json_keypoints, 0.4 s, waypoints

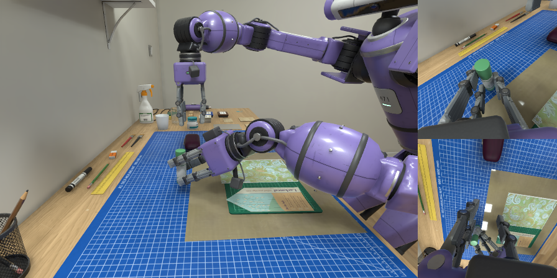R 716 28 178, -1 0 -100, -100 6 1, 49. L 738 175 69, 75 -43 -51, -50 -87 0, 26. Camera 684 744 339, -3 -95 -31, -100 3 -1
{"right": {"points": [717.4, 27.8, 297.5, 750.7, 25.9, 177.3, 682.2, 29.9, 177.8]}, "left": {"points": [647.8, 226.9, 129.6, 726.3, 155.6, 68.9, 749.1, 195.3, 69.0]}}

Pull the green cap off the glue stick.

{"right": {"points": [698.9, 104.5, 299.7, 730.2, 91.5, 179.6, 666.9, 117.8, 179.8]}, "left": {"points": [601.5, 201.7, 129.6, 680.9, 131.8, 69.2, 702.0, 168.4, 69.3]}}
